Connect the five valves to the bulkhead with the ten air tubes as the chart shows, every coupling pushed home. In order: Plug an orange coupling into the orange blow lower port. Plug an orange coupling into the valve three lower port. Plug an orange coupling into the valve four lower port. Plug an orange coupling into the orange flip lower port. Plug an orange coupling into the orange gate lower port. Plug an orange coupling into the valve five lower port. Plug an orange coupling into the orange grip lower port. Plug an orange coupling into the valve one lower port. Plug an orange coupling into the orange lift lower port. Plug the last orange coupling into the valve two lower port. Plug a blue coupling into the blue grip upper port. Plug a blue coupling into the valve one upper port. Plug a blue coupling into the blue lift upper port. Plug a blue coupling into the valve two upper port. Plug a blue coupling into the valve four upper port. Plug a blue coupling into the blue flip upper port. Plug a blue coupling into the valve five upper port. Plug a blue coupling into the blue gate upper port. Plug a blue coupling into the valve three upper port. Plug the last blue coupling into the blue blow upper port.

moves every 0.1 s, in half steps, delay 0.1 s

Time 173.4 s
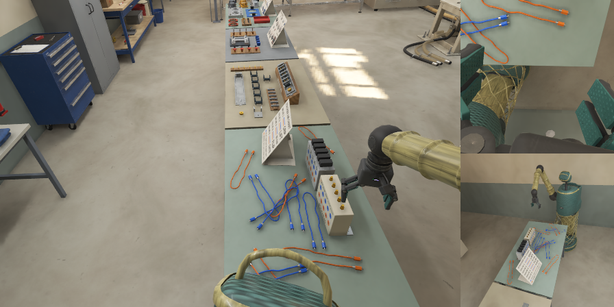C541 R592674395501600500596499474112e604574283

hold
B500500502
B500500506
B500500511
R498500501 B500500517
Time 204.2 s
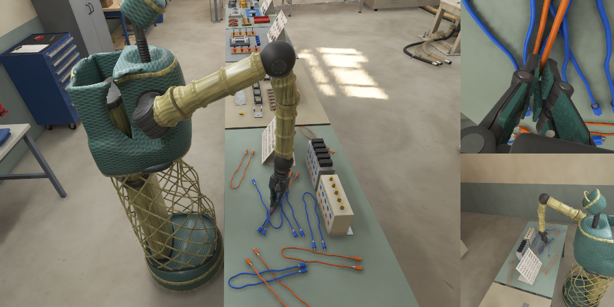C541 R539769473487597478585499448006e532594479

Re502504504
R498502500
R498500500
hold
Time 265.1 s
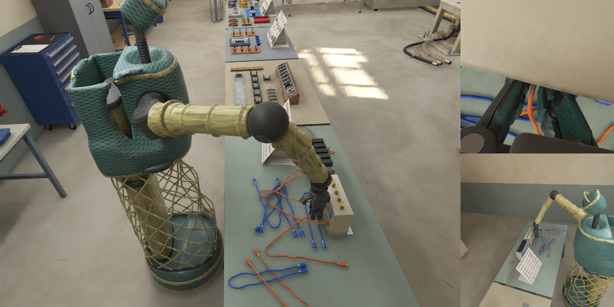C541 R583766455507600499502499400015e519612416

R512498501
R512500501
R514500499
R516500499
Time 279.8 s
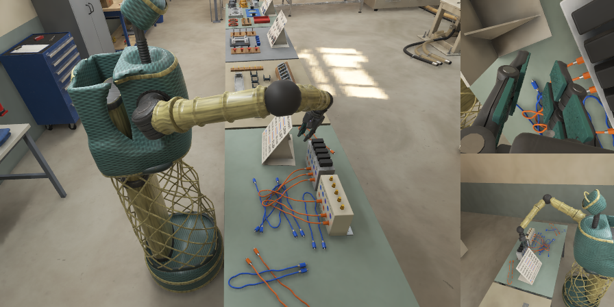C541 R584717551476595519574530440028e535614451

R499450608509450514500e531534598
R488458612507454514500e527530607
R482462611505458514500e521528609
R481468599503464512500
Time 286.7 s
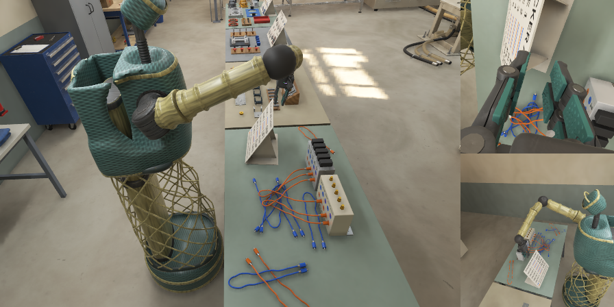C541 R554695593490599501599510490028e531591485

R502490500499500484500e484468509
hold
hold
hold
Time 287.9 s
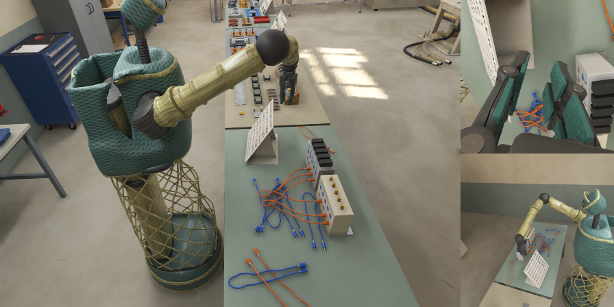C541 R567697592501600501584500446028e528587489

R563516491500570498500e501502524
R563518491500570498500e499504526
R563518491502570498500e499504528
R563518489500570498500e501506530
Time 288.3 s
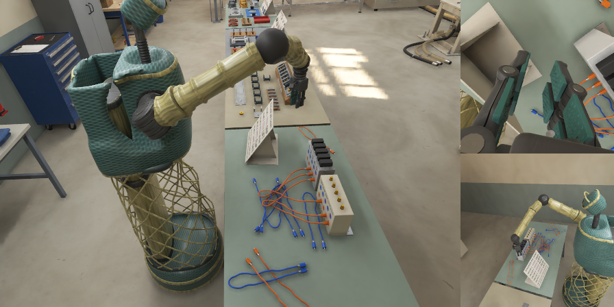C541 R581701590502600501545500410028e529588495

R563516489500570498500e502508534
R563518491500570496500e502510536
R563518491500570496500e502514538
R563518491498570496500e504520540
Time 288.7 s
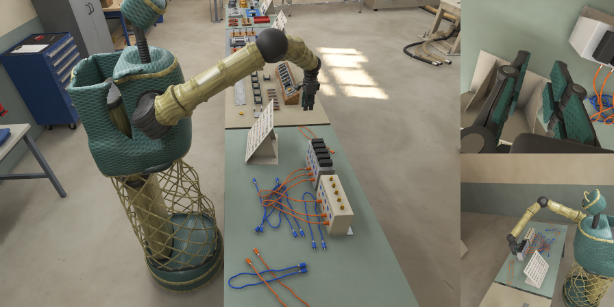C541 R595705588504600499493500400028e529591502

R565518491498570498500
R565518491500570498500
R563518491498570496500
R563516489498570496500
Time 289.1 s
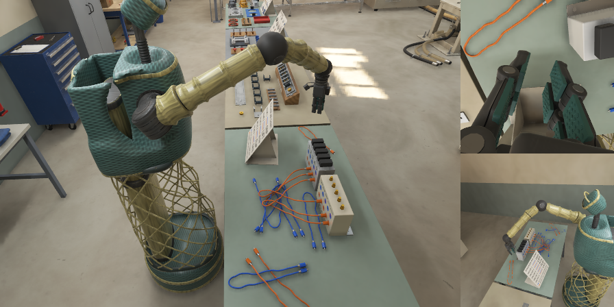C541 R609709586504600496443499418028e531597512

R559516491498568498500e510544537
R552518493498560498500e512548531
R546516492498550498500
R532510494498536498500
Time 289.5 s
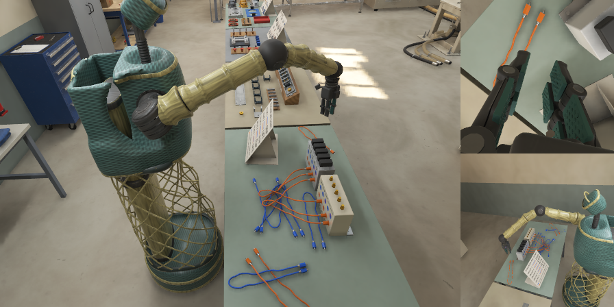C541 R621713584502600494412499452028e533607519

R518504499500524498500
R508500498
hold
R500500500
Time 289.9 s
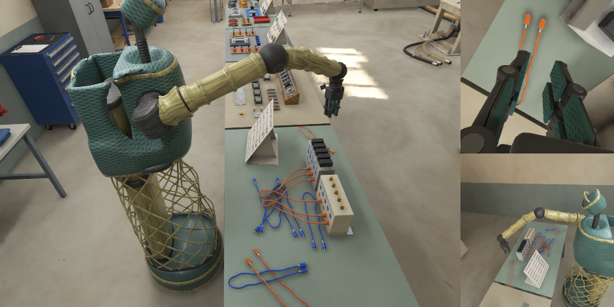C541 R623713583502600494408500462028e533610520

hold
R500502502
R500514500
R500530498
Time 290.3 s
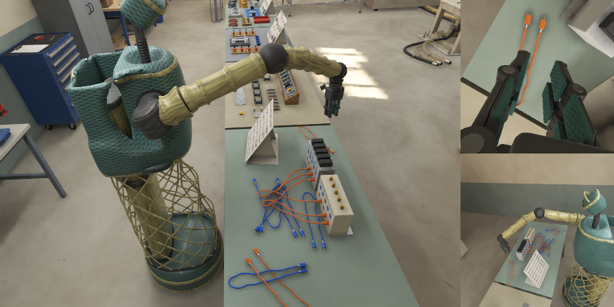C541 R624714584502600494408500462028e533610521

R500558496
R500580494498502500500
R500594494e514558505
R500598494e516566501
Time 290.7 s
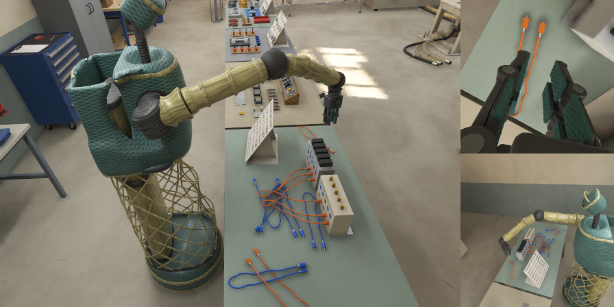C541 R624730583502600493407499462028e536620522

R502600492
R502600492
R500598492
R500598492
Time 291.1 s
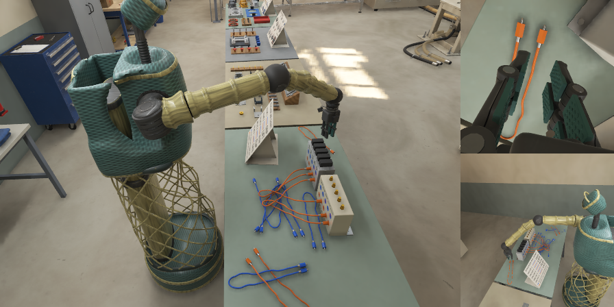C541 R624752581502600493407499462028e538636524

R500594494
R500586496
R500574498
R498560500e500556504
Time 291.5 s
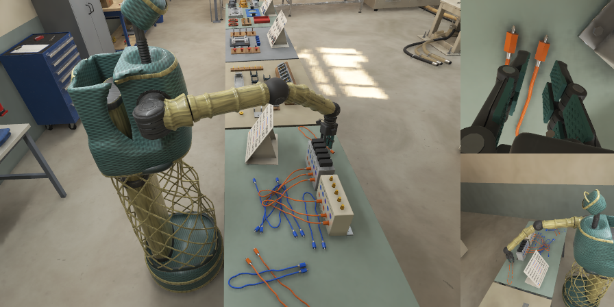C541 R625771580501600493407499462028e538651526

R498538500e500536496
R500522498e498518500
Re500508500
hold
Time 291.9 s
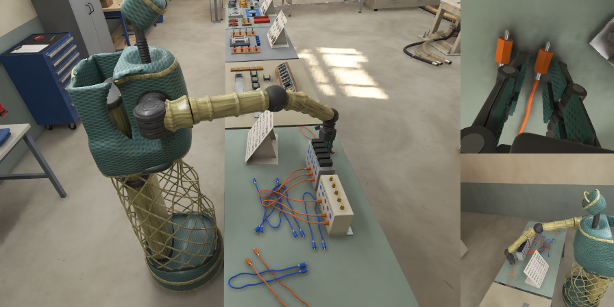C541 R625776580502600493407499462028e538657526

hold
hold
R498502500500502500472
hold
hold
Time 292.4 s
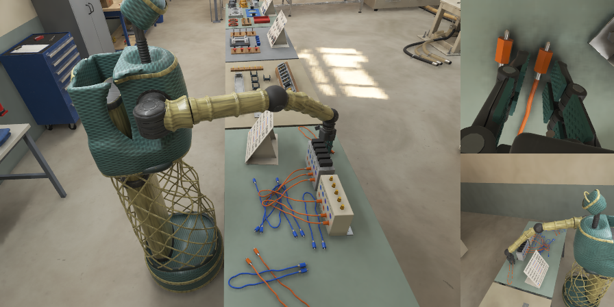C541 R624776580502600494407500463025e538657525

hold
hold
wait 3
R500494500500498500500
R498482502
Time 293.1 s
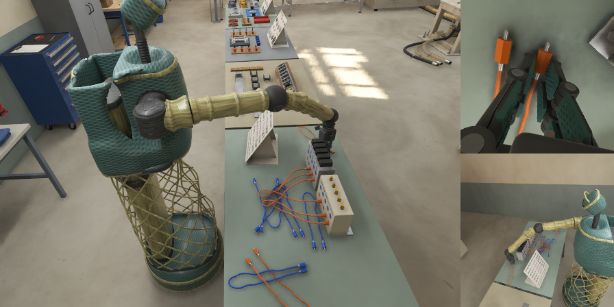C541 R624777580502600493407500463015e538656526

R494456502500494500500
R486432501500486500500
R478406501500478500500
R470388501500470502500
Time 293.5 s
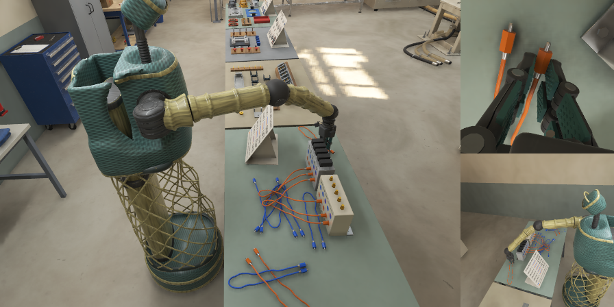C541 R622766580504600493410500456015e539640523

R466374500500464502500e494378466
R464370502500462502500e486380461
R464370502500462502500e482388461
R462370502500462502500e478394461
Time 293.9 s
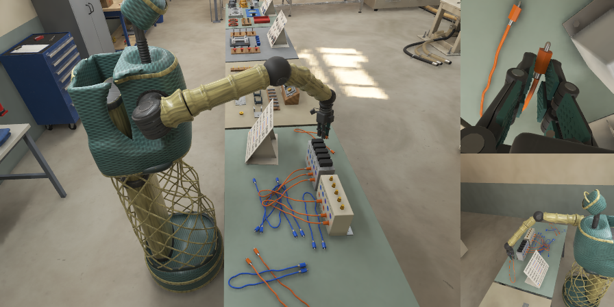C541 R615739580506600494425501434015e536613516

R462370504500462504500e474404459
R460370500500462504500e470408456
R457384488500466502500e468412450
R449404473500470502500e469418442
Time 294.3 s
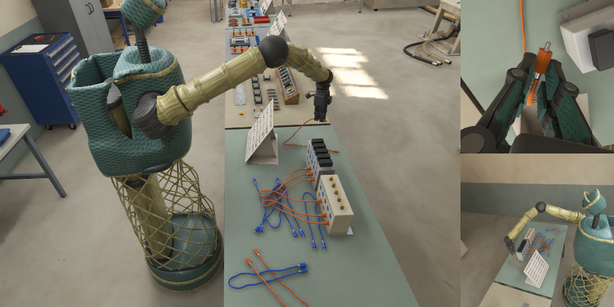C541 R606712580507600496447500415015e529591506

R436432451500478502500e467424432
R427456430500488502500e464426424
R418478414500494502500e462432418
R415488404500496504500
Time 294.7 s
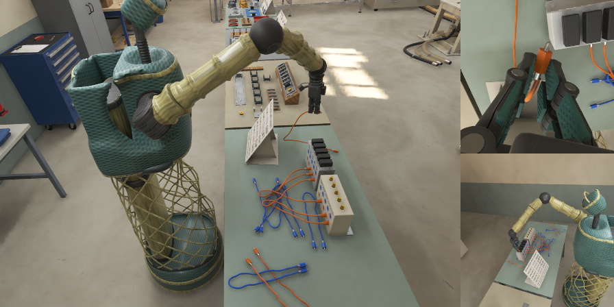C541 R592699568508600497459500409015e521575491

R411494397
R413494400500498502500e452446422
R411494399e450450421
R411494399498498502500e446454421
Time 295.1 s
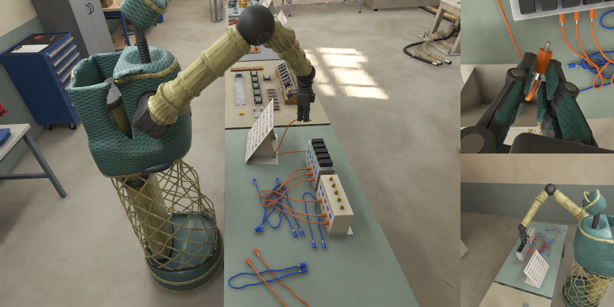C541 R574698546508600498461501408015e510562473

R411494399e444458423
R413496398
R415496400500498502500
R421500402500496502500e444474423
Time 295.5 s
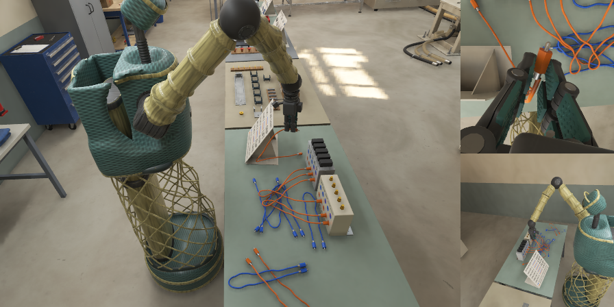C541 R555697524508600497461501408015e496553457

R443516405498494502500e462492428
R470536410498492502500
R508560418498488502500
R536576428498486502500e542552460
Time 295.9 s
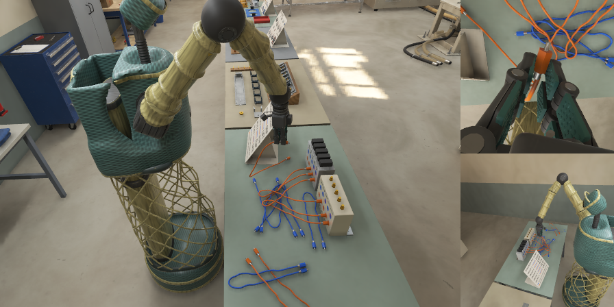C541 R545702504507600498467500406015e492554444

R554588431498484502500
R562594431500482500500
R564596431500482498500e558578467
R564596431498482498500e554582465
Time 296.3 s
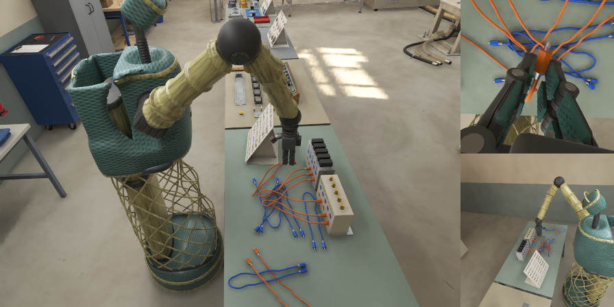C541 R557721489506600499479500402015e505570435

R563596433498482498500e550586464
R565596433500482498500e544590462
R563596435500482498500e540590466
R557594441500484498500e535588472
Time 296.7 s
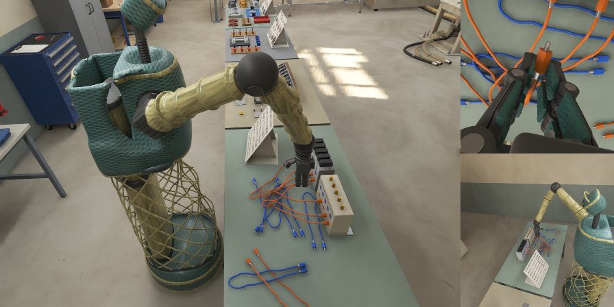C541 R571742474506600499493500400015e514590426

R546588456500488498500e535580484
R536578470498492498500e530568494
R523564483498496496500
R514548495
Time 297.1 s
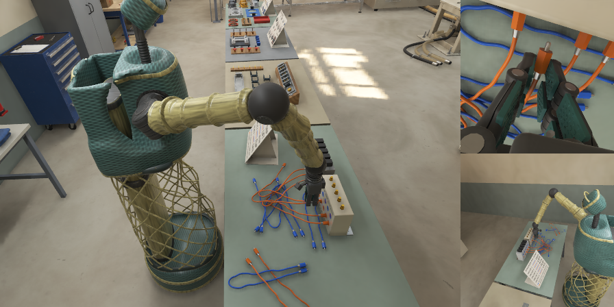C541 R580760465506600500501499400015e521606424

R508528500500498498500
R504512502
R500504502500500500500
hold
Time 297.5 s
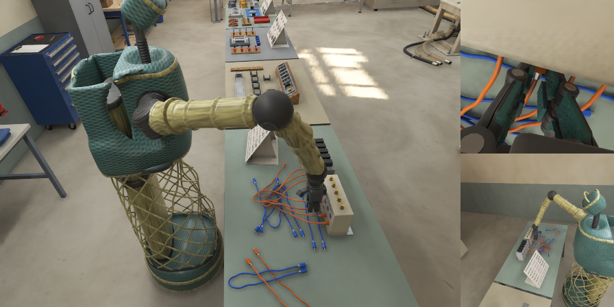C541 R582766465507600500502500400015e523609426

hold
hold
R502498502
R506498502
R510498502
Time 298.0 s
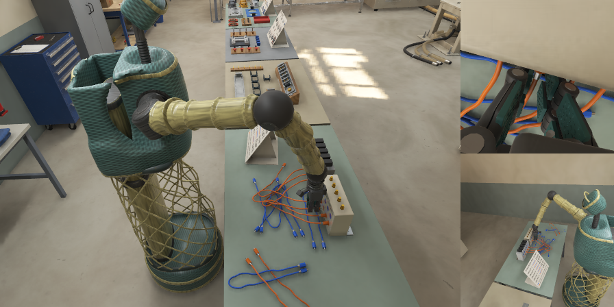C541 R582766465507600500502500400015e523609426

R510500502
R510500500
R510498500
R512498501
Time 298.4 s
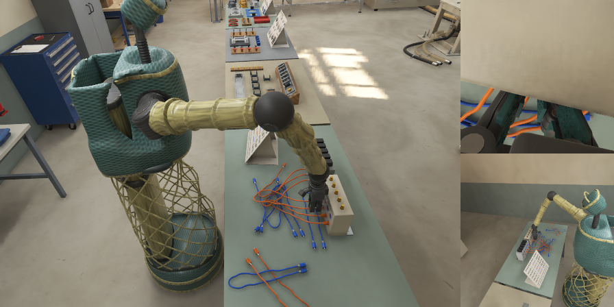C541 R584766466507600500501500400015e524610426

R514498501
R516500501
R518500501
R516500501
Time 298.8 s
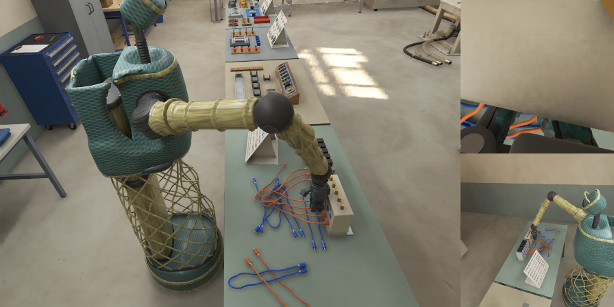C541 R586766466506600500502500400015e524611426

R512500501
hold
hold
R504500500
